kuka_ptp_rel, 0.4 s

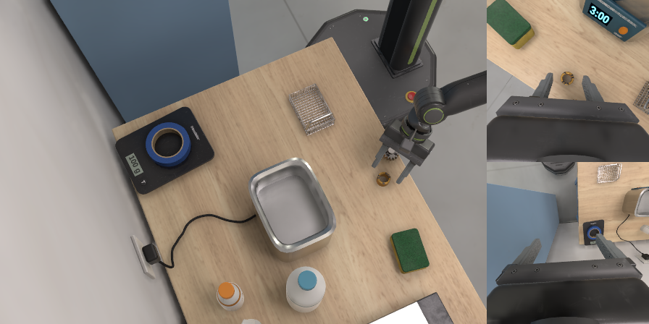R joints 119 -6 6 26 -116 32, 610 73 523, 0 0 -100, 0 100 0, 110. L joints -31 69 111 -148 46 59, 348 571 60, 48 25 -84, 49 -87 2, 58. Torso joints 860. Camera 776 901 1480, -8 -33 -94, -92 40 -6

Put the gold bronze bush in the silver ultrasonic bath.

R: PTP_REL {A1 0.41, A2 -0.01, A3 -0.79, A4 0.05, A5 0.37, A6 -0.17}
L: PTP_REL {A1 -0.68, A2 -0.28, A3 -0.66, A4 -0.18, A5 -1.11, A6 -1.29}
